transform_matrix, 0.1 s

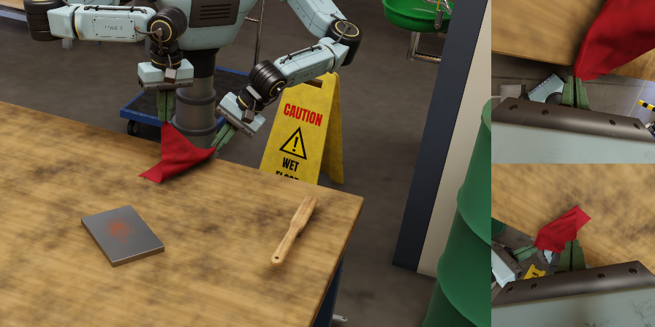R 465 -263 147, 0 -1 -100, 0 -100 1, 2. L 420 -107 20, -15 -49 -86, -62 -63 47, 3. Camera 1809 -737 885, -76 39 -51, 41 91 8
right matrix: 1.000 0.001 -0.002 0.465 0.001 -1.000 -0.007 -0.263 -0.002 0.007 -1.000 0.147; gripper: 0.002
left matrix: 0.770 -0.619 -0.154 0.420 -0.603 -0.629 -0.490 -0.107 0.207 0.470 -0.858 0.020; gripper: 0.003

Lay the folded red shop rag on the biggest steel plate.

right matrix: 1.000 0.001 0.000 0.464 0.001 -0.999 0.032 -0.268 0.000 -0.032 -0.999 0.142; gripper: 0.003
left matrix: 0.770 -0.619 -0.154 0.420 -0.603 -0.629 -0.490 -0.107 0.207 0.471 -0.858 0.020; gripper: 0.002
